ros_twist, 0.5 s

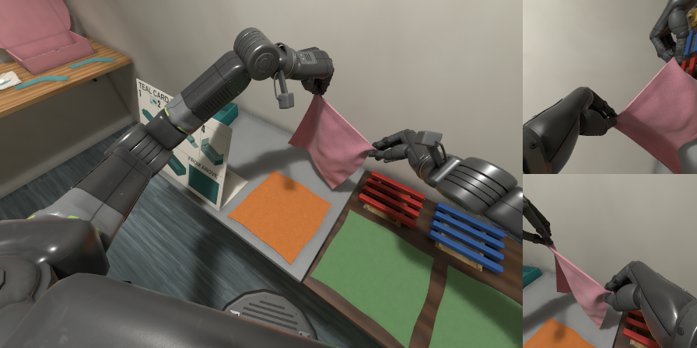R 499 -167 1051, 34 58 -74, 94 -29 20, 0, tips 15 41 125, 22 51 126, 3 49 125, -13 47 122, -28 49 109. L 601 -2 1136, 51 -18 -84, -37 84 -41, 0, tips 17 -45 124, 22 -54 127, 3 -46 124, -13 -47 122, -28 -49 109. Base. Head 14 52. Camera 68 17 1443, 59 15 -79, 24 -97 0

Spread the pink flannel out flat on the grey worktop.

right_twist: {linear: {x: 0.066, y: -0.033, z: 0.031}, angular: {x: -0.20, y: -0.07, z: -0.06}}
right_gripper: {position: 0.000}
right_thumb: {thumb_x: 0.000, thumb_y: 0.000, thumb_z: 0.000}
right_index: {index_x: 0.000, index_y: 0.000, index_z: 0.000}
right_middle: {middle_x: 0.000, middle_y: 0.000, middle_z: 0.000}
right_ring: {ring_x: 0.000, ring_y: 0.000, ring_z: 0.000}
right_little: {little_x: 0.000, little_y: 0.000, little_z: 0.000}
left_twist: {linear: {x: 0.051, y: -0.003, z: -0.023}, angular: {x: -0.14, y: 0.12, z: 0.49}}
left_gripper: {position: 0.000}
left_thumb: {thumb_x: 0.000, thumb_y: 0.000, thumb_z: 0.000}
left_index: {index_x: 0.000, index_y: 0.000, index_z: 0.000}
left_middle: {middle_x: 0.000, middle_y: 0.000, middle_z: 0.000}
left_ring: {ring_x: 0.000, ring_y: 0.000, ring_z: 0.000}
left_little: {little_x: 0.000, little_y: 0.000, little_z: 0.000}
cmd_vel: {linear: {x: 0.000, y: 0.000}, angular: {z: 0.000}}
head: {pan: 0.00, tilt: 0.00}
